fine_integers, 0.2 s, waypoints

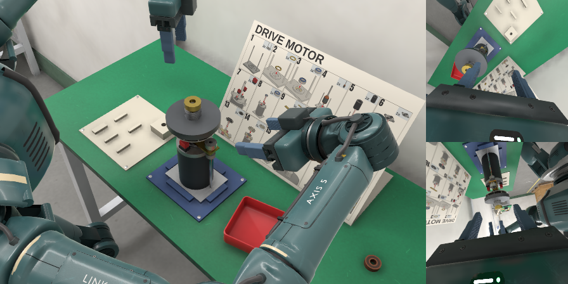R 472 -189 1078, -28 79 -55, -94 -34 -1, 70. L 429 72 1112, 2 -1 -100, 62 78 0, 70. Base. Camera 186 -603 1587, 30 62 -73, 90 -43 0
47161,-18942,107818,-19384,13504,10321,6953,42884,7248,111248,10244,29482,-132,6979,0,0,0

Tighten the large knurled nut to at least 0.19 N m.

done
